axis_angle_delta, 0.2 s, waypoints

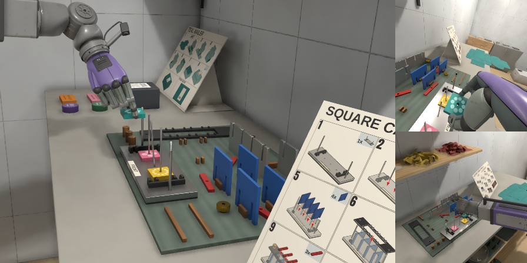R 649 -14 966, 40 -5 -91, -12 -99 0, 23, tips 16 14 122, 15 72 123, 7 33 75, -8 30 68, -17 31 61. Base. Camera 359 -900 1229, 43 84 -32, 90 -44 4

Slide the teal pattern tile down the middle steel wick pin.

position: 0.3 -0.1 -0.1; gripper: 0.8; thumb: 0.0 0.8 -0.1; index: 0.1 -0.9 -0.1; middle: 0.0 0.0 0.0; ring: 0.0 0.0 -0.1; little: 0.1 0.0 0.1
base: 0.0 0.0 0.0
